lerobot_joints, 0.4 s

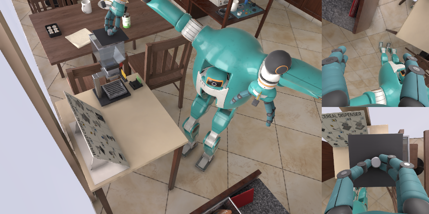R joints 136 106 -87 99 -81 102 -51, 412 -472 484, 40 -13 -91, -32 -95 -1, 15, tips 0 -17 145, 12 16 146, -12 15 147. L joints 130 81 -77 94 -58 115 -38, 392 282 482, 0 0 -100, 6 -100 0, 126, tips 0 75 145, 12 -74 147, -12 -74 147. Torso joints 471. Base. Camera 1039 362 1167, -49 -39 -78, -66 75 4
{"right_j1.pos": 136.3, "right_j2.pos": 105.8, "right_j3.pos": -87.2, "right_j4.pos": 99.0, "right_j5.pos": -80.8, "right_j6.pos": 102.1, "right_j7.pos": -50.8, "right_grip.pos": 12, "right_thumb_x.pos": 0.0, "right_thumb_y.pos": -16.7, "right_thumb_z.pos": 145.2, "right_index_x.pos": 11.5, "right_index_y.pos": 16.1, "right_index_z.pos": 146.2, "right_middle_x.pos": -11.5, "right_middle_y.pos": 15.2, "right_middle_z.pos": 146.9, "left_j1.pos": 129.9, "left_j2.pos": 80.8, "left_j3.pos": -77.3, "left_j4.pos": 93.6, "left_j5.pos": -57.5, "left_j6.pos": 114.9, "left_j7.pos": -38.3, "left_grip.pos": 100, "left_thumb_x.pos": 0.0, "left_thumb_y.pos": 75.1, "left_thumb_z.pos": 145.4, "left_index_x.pos": 11.5, "left_index_y.pos": -74.1, "left_index_z.pos": 146.5, "left_middle_x.pos": -11.5, "left_middle_y.pos": -74.1, "left_middle_z.pos": 146.5, "t1.pos": 470.6, "forward.pos": 0.0, "left.pos": 0.0, "turn_left.pos": 0.0}

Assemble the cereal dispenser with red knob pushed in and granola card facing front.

{"right_j1.pos": 133.3, "right_j2.pos": 109.9, "right_j3.pos": -87.5, "right_j4.pos": 97.0, "right_j5.pos": -82.7, "right_j6.pos": 99.9, "right_j7.pos": -57.5, "right_grip.pos": 0, "right_thumb_x.pos": 0.0, "right_thumb_y.pos": -4.2, "right_thumb_z.pos": 140.3, "right_index_x.pos": 11.5, "right_index_y.pos": 7.1, "right_index_z.pos": 143.2, "right_middle_x.pos": -11.5, "right_middle_y.pos": 4.3, "right_middle_z.pos": 143.0, "left_j1.pos": 129.9, "left_j2.pos": 80.8, "left_j3.pos": -77.3, "left_j4.pos": 93.6, "left_j5.pos": -57.6, "left_j6.pos": 115.0, "left_j7.pos": -38.3, "left_grip.pos": 100, "left_thumb_x.pos": 0.0, "left_thumb_y.pos": 75.1, "left_thumb_z.pos": 145.4, "left_index_x.pos": 11.5, "left_index_y.pos": -74.1, "left_index_z.pos": 146.5, "left_middle_x.pos": -11.5, "left_middle_y.pos": -74.1, "left_middle_z.pos": 146.5, "t1.pos": 470.6, "forward.pos": 0.0, "left.pos": 0.1, "turn_left.pos": 0.0}
